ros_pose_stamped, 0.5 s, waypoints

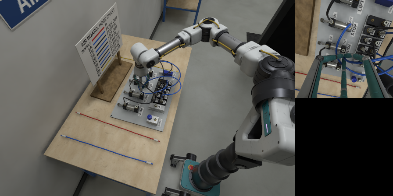R 572 -288 980, 0 0 -100, -97 26 0, 4, tips 0 -8 200, 6 3 200, -9 5 200. Base. Camera 330 331 1841, 18 -53 -83, -95 -31 -1
pose: {position: {x: 0.5724, y: -0.2883, z: 0.9797}, orientation: {x: -0.608, y: 0.794, z: 0.001, w: 0.000}}
gripper: {position: 0.0036}
thumb: {thumb_x: 0.0000, thumb_y: -0.0078, thumb_z: 0.1997}
index: {index_x: 0.0063, index_y: 0.0031, index_z: 0.1999}
middle: {middle_x: -0.0085, middle_y: 0.0049, middle_z: 0.2004}
base: {forward: 0.0000, left: 0.0000, turn_left: 0.000}

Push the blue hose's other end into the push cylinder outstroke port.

pose: {position: {x: 0.5690, y: -0.2967, z: 0.9633}, orientation: {x: -0.607, y: 0.795, z: 0.002, w: 0.000}}
gripper: {position: 0.0000}
thumb: {thumb_x: 0.0000, thumb_y: -0.0012, thumb_z: 0.1977}
index: {index_x: -0.0025, index_y: -0.0016, index_z: 0.1967}
middle: {middle_x: 0.0009, middle_y: -0.0007, middle_z: 0.1967}
base: {forward: 0.0000, left: -0.0001, turn_left: 0.000}
